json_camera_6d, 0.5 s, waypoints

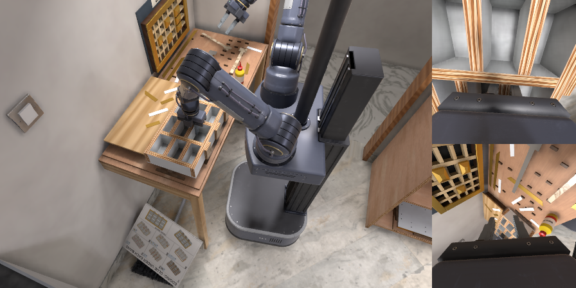R 37 -548 1365, -61 71 34, 74 37 55, 40. L -96 -58 1245, 3 59 81, 93 28 -24, 18. Base. Camera 1879, -2 -56 -83
{"right": {"position": [0.037, -0.548, 1.365], "rotation": [-0.266, -0.595, 0.758, 0.744, 0.373, 0.554], "gripper": 0.040}, "left": {"position": [-0.096, -0.058, 1.245], "rotation": [0.365, -0.761, 0.537, 0.930, 0.280, -0.237], "gripper": 0.018}, "base": [0.000, 0.000, 0.000]}

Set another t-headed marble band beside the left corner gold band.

{"right": {"position": [0.038, -0.548, 1.365], "rotation": [-0.266, -0.595, 0.759, 0.744, 0.373, 0.554], "gripper": 0.040}, "left": {"position": [-0.100, -0.058, 1.255], "rotation": [0.364, -0.768, 0.527, 0.931, 0.284, -0.230], "gripper": 0.000}, "base": [0.000, 0.000, 0.000]}
